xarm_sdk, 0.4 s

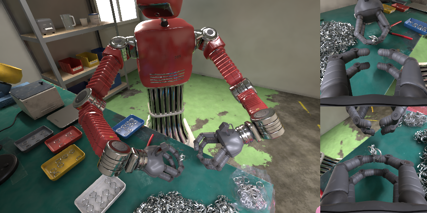R 653 -78 717, -17 79 -59, 98 8 -18, 0, tips 18 -6 130, 18 8 130, -18 6 131, -18 -5 131. L 662 -13 748, -6 -87 -49, -100 6 2, 15, tips 18 16 131, 18 -16 131, -18 -16 131, -18 16 131. Camera 979 -168 1207, -81 10 -58, 17 98 -6
right.set_servo_cartesian([653.3, -78.0, 717.4, -163.2, -51.9, 81.4])
right.set_gripper_position(0)
right.move_thumb(18.4, -5.6, 130.2)
right.move_index(18.4, 7.8, 130.5)
right.move_middle(-18.4, 5.6, 131.0)
right.move_ring(-18.4, -5.5, 131.0)
left.set_servo_cartesian([662.4, -13.0, 748.2, 177.7, -61.0, -91.2])
left.set_gripper_position(104)
left.move_thumb(18.4, 15.8, 130.7)
left.move_index(18.4, -15.7, 130.6)
left.move_middle(-18.4, -15.7, 130.6)
left.move_ring(-18.4, 15.7, 130.6)

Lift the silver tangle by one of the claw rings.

right.set_servo_cartesian([653.4, -78.0, 717.4, -163.2, -51.9, 81.4])
right.move_thumb(18.4, 6.1, 122.0)
right.move_index(18.4, -11.3, 116.3)
right.move_middle(-18.4, -15.4, 115.0)
right.move_ring(-18.4, 15.5, 115.9)
left.set_servo_cartesian([661.8, -26.4, 738.9, 177.6, -61.0, -91.1])
left.set_gripper_position(107)
left.move_thumb(18.4, 15.6, 130.6)
left.move_index(18.4, -16.4, 130.3)
left.move_middle(-18.4, -16.4, 130.3)
left.move_ring(-18.4, 16.4, 130.3)
